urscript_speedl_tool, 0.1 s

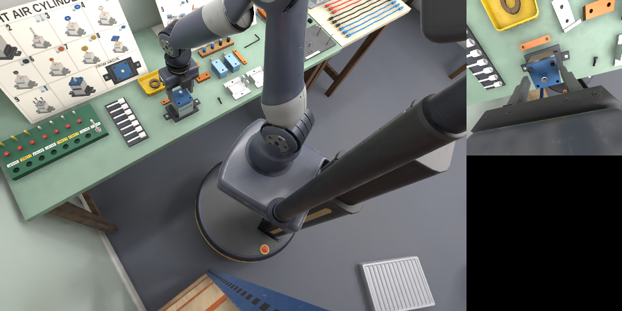R -81 711 518, -1 100 0, 81 1 58, 63. Base. Camera 1608, 12 91 39, 99 -13 0

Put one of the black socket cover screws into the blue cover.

speedl(in_tool([-0.009, 0.033, -0.149, 0.02, -0.18, 0.09]), a=5)
rq_move(201)
set_base([0.000, 0.000, 0.00])
